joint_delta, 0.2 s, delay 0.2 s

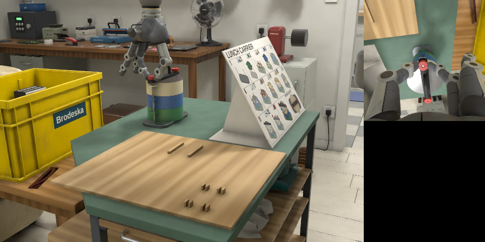R joints 9 56 17 63 -36 72 -5, 780 -12 176, 5 -1 -100, 99 -13 5, 19, tips 0 -26 175, 30 102 174, 0 16 177, -30 94 176. Torso joints 758. Base. Camera 59 1044 415, 48 -83 -30, -87 -50 -2

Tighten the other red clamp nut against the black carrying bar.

R492497486504510497561485t500518493i500507496m500471486r500500500 B500500500
